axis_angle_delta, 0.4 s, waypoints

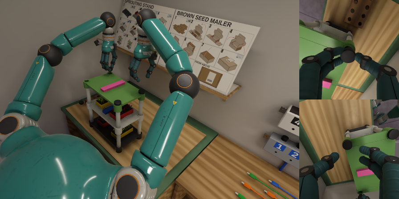R 488 -50 400, -1 1 -100, -86 51 1, 39, tips 0 -29 145, 12 28 147, -12 28 146. L 582 187 346, -1 0 -100, 100 -1 -1, 20, tips 0 19 145, 12 -18 146, -12 -18 146. Base. Camera -160 -345 768, 77 30 -57, 41 -91 8

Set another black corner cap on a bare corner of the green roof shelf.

right position: 0.0 0.0 0.0; rotation: 0.01 -1.00 0.01 0.7; thumb: 0.0 0.0 0.0; index: 0.0 0.0 0.0; middle: 0.0 0.0 0.0
left position: 0.0 0.0 -1.2; rotation: 0.33 -0.94 0.14 0.7; gripper: 0.6; thumb: 0.0 -2.0 -0.9; index: 0.0 1.6 -0.6; middle: 0.0 1.7 -0.7
base: 0.0 0.0 0.1
